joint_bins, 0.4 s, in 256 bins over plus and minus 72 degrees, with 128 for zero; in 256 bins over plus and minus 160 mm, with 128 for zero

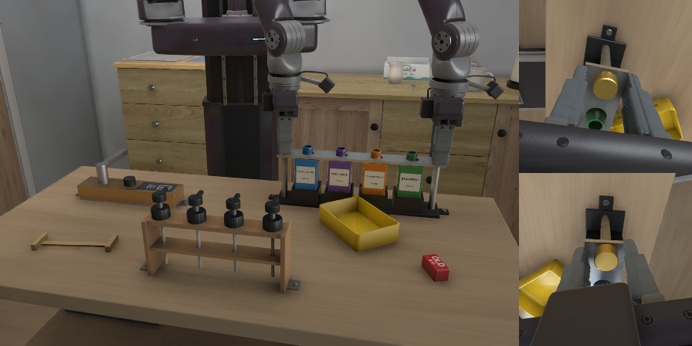R joints -42 51 31 64 0 34 130, 410 122 129, 0 0 -100, -100 -3 0, 39. L joints 30 57 23 65 0 36 -131, 480 431 128, 0 0 -100, 98 -19 0, 39. Torso joints 845. Base. Camera 1367 83 453, -93 -2 -38, -1 100 -2

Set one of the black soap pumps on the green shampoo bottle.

128 122 128 132 128 130 128 105 128 122 128 132 128 129 128 104 128 128 128 128
